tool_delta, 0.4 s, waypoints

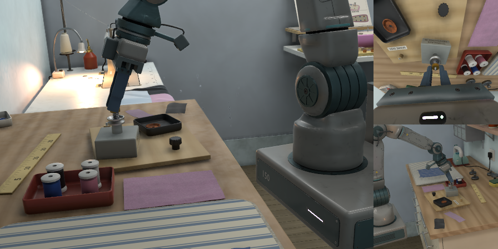R -146 204 816, -36 93 -8, 23 0 -97, 18. Camera 310, -1 30 96, 100 5 0

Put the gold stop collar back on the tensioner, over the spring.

R500500500500500500511
